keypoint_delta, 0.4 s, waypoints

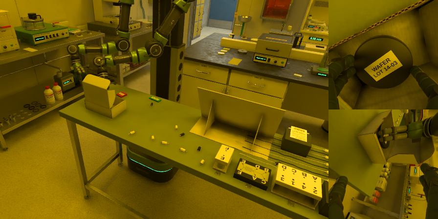R -525 629 1371, 46 41 -79, 21 -91 -35, 126, tips 0 -75 146, 12 74 147, -12 74 147. L -347 698 1221, -5 100 -4, 51 0 -86, 99, tips 0 58 145, 12 -59 146, -12 -57 147. Base. Camera 1608, 2 52 85, 100 -4 0

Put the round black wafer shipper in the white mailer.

R500500500t500500500i500500500m500500500 L501534500491501512506500487t500495501i500502501m500505501 B500500500
